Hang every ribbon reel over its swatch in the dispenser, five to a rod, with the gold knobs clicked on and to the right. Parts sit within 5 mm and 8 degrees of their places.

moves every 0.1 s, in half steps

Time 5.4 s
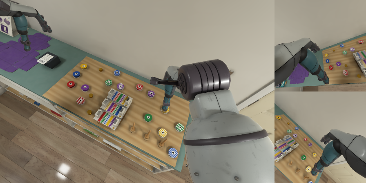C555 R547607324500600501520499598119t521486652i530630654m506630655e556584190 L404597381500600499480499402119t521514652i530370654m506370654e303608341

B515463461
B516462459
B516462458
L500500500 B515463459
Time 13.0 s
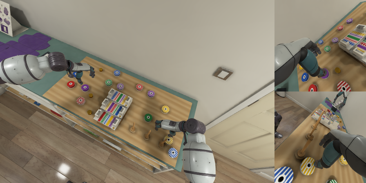C555 R571719321500600500415500552072t521512653i530605655m506605654e581676202 L427693403500600500436500423073t522488653i530395655m506395654e308643335

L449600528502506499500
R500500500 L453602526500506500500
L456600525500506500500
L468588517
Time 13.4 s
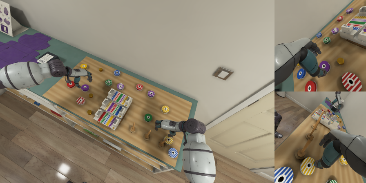C555 R571719321500600500415500552072t521512653i530605655m506605654e581676202 L419711407499600500433499426073t522488653i530395655m506395654e303647330

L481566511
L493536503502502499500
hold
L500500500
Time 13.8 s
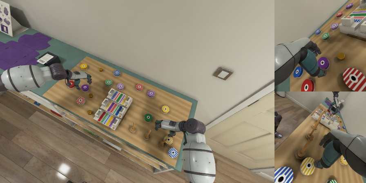C555 R571719321500600500415500552072t521512653i530605655m506605654e581676202 L416720409500600500432500427073t522488653i530395655m506395654e303649329

hold
hold
R506480493498504501500 L500520500t500496500i500503500m500503500e503500503
R513456485496508502500 L502540499t500492500i500507500m500507500
R524428476495514503500 L501542497t500489500i500510500m500510500
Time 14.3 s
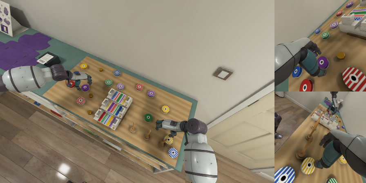C555 R572715320500600499416500554073t521512653i530605655m506605654e582674201 L416724409500600500432500427067t522485653i530398655m506398654e303650329

R530414469494518505500 L499530498t500496500i500502500m500501500
R535406466494520505500 L498514501t501480497i500512498m500506499
R531416466492518506500 Lt499500500i500502500m500502500
R526446470494516505500 Lt499503500i500499500m500505500
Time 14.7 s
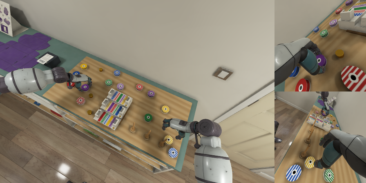C555 R577700314497600496422500563073t521512653i530605655m506605654e585666195 L416728409500600500432500427052t522476653i530404654m506403654e304652329

R522480477495512504500 L502496499t501488498i500510499m500504499
R515526484497508503500 L502480499t503467492i500521496m500508498
R509560491496506502500e497508484 L507456497t504456487i500527494m500511497
R503590497 L520438486500502500500t503464490i499523495m500510498
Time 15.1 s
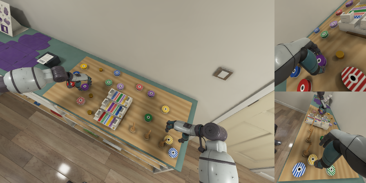C555 R581700310493600493428500569073t521512653i530605655m506605654e586665191 L417724408500600500432500426049t522475653i530406654m506404654e303650329

R501600497 L539432471498504501500t503469493i499521496m500511498
R499590498 L562438454498506501500t502475495i499518497m500509499
R502568499 L581450441500508500500t502481497i500514498m500507499e531500523
R502536499 L592460431500510500500t502487498i500510499m501505499e537504527
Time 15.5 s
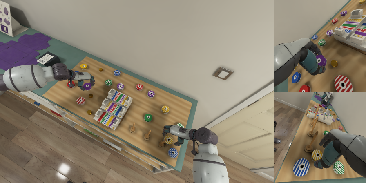C555 R581717309493599492428501570073t521512653i530605655m506605654e583671190 L428712400500600500429500429050t521476653i530406655m505405655e306649332

L592460431500510500500t501490498i500507499m501503499
L591464429498510501500t501492499i499505499m500502499
L591462429500508500500t500494499i499504499m500501499
R500500500 L593462430500510500500t501493499i499505499
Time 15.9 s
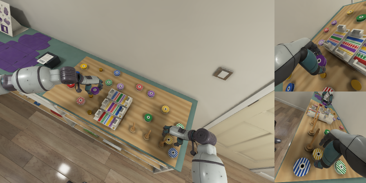C555 R581719309493599492428501570073t521512653i530605655m506605654e583671190 L446704386499600500425500434052t522477653i530406654m506404654e316652338

L593462430500510500500t501488498i500507499m500503499e565510536
L593464430498510501500t501483497i500511498m500505499e572508537
L591468429498510501500t501480496i500513498m500506499e576510535
L593472429500510500500e582514535
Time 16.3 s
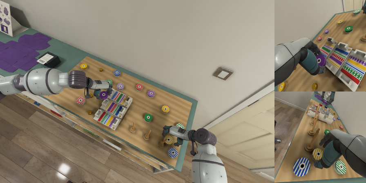C555 R581719309493599492428501570073t521512653i530605655m506605654e583671190 L465697372499600500421499439051t522476653i530406654m506404654e330654345

L593476429500510500500t502481497e588514532
L595476430499510498500t502483497i499512498e593512530
L595476430499510498500e598510525
L594478428500510500500t501484497i499511498e601510524
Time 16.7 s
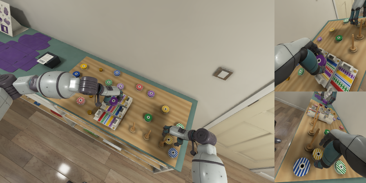C555 R581719309493599492428501570073t521512653i530605655m506605654e583671190 L484692358500600500417500444050t522476653i530406654m505404654e349657351

L591478429500510500500t501485498i500510499e601506519
L576484441t501486498m501505500e586504515
L558486458499506498500
L529492478t501486498
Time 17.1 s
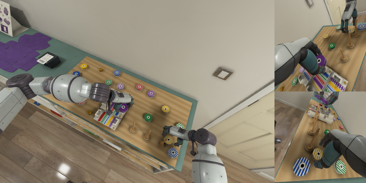C555 R581719309493599492428501570073t521512653i530605655m506605654e583671190 L498689347499600500415500448051t522476653i530406655m506404654e366658355

L509496491t501487498i499509499m500504499
Lt501489499i499508499
Lt501490499i499507499m500503499
hold
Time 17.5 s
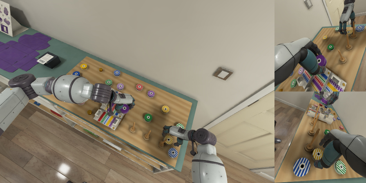C555 R581719309493599492428501570073t521512653i530605655m506605654e583671190 L501688345500600500414500449051t522477653i530406655m506404655e367658355

R501512502t500504500i500497500m500497500 Lt501491498i500506499
R499530503t500508500i500493500m500493500
R496540502t500511500i500490500m500490500 Lt501490498
R498534501t500504500i500495500m500495500 Lt501487498i499508499
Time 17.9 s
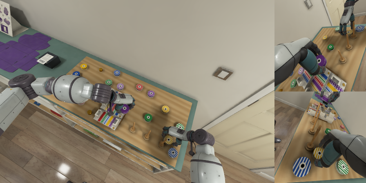C555 R581724310493599492428501570060t522518653i530598655m506599654e582673190 L501688345500600500414500449051t522477653i530406655m506404654e367658355

R500520500t500503500i500495500m500495500 Lt501483498i499510499m500505499
R500510500t500499500i500499500m499500500 Lt501482497i499511498
Rt501517497i500487498m500494499 L500500500501500502500t501483497
Rt503536491i500477495m500489497 Lt501486498i500510499
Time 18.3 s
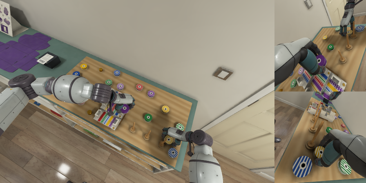C555 R581726310493599492428501570055t522520653i530595655m505596654e582674190 L501688345500600500414500449050t522476653i529406655m505404654e368658355

R500488500t504543487i500472493m501486496 Lt501487498i500509499m501504499
R500466500t503536491i499476495m501488497 Lt501488498i500508499
R500436500t502531493i499478495m501487497 Lt501489499
R500410500t502525495i499482496m500490498 Lt500490499i500507499m500503500
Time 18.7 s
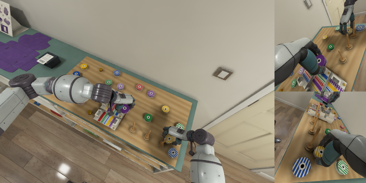C555 R581720310493600493428501570050t521523653i530593654m506594654e583672190 L501688346499600500414499449051t522476653i530406655m506404654e368658355

R500396500t502518497i499487498m500493499
R500388500t501513498i499491498m500495499e518458505 Lm500503499
R500388500t501510499i500493499m500496499e519458507 Lt501490499i499506499
R498388501t501507499i500495499m500497499 Lt501491499
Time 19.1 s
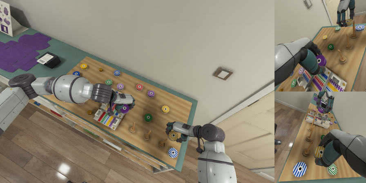C555 R581698310494600493428501570051t521522653i530593654m505594654e586664191 L501688346499600500414499449051t522477653i530406655m506404654e368657355

R490404502501504502500i500496500m500497500
R482420504501512502500i499495500 Lt501489498
R469448504501520502500t501512498i499493499m501496499 Lt501488498i500507499
R453474504498528501500t501514499i500491499m501495499
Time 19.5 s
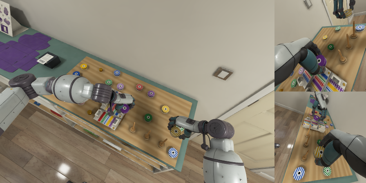C555 R577682310493600493433500575052t522522653i530593655m505594655e588659191 L501688346499600500414499449051t522476653i530406655m506404654e368658355

R443490506500534500500 Lt501488498i500508499
R438500509500538500500m500495499 Lm501504500
R436506510503538501500t501512498i499492499
R435510508503538501500t501509498i499494499m500496499
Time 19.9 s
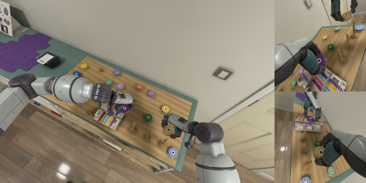C555 R565682312491599495454501589051t522522654i530593655m506594655e588658185 L501688345499600500414499449051t522476653i530406655m506404655e368658355

R437508507503538501500t500507499i499495499m500497499
R435510508500540500500t500506499i500496499
R436512510500538500500t500509499i500495499 Lt501490498i499507499
R436514510503538501500t501512498i500493499m500496499
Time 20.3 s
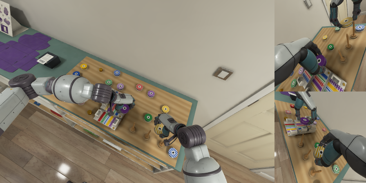C555 R552684313490600497479501598052t522521653i530593654m505594654e588658183 L501688345499600500414499449051t522476653i530406655m506404655e368658355

R443514506503534501500t501515498i500491499m500495499 Lt501490499m500503499
R454512506500528500500 Lt501488499i500508499m500504499
R470508503500518500500 Lt501487498i500509499
Rt501513498
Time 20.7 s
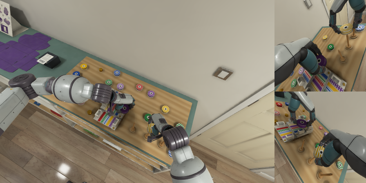C555 R543686315490599500499500600051t522522653i530593655m505594654e587662185 L501688345499600500414499449051t522477653i530406655m506404655e368658355

Lt501488498i499508499
Rt501512499i499492499 Lt501489498
Rt501511499i499493499 Lt501490498i499507499m500503499
R500502500m501496499 Lt501490499
